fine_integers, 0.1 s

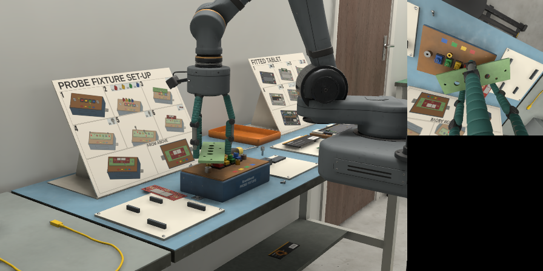R 409 229 107, 0 0 -100, -90 43 0, 81. Base. Camera -339 1215 429, 59 -77 -23, -79 -61 1
40936,22894,10676,16763,-26559,38,8103,0,0,0

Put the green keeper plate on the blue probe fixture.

40793,19187,10634,11519,-29225,39,7540,1,7,0
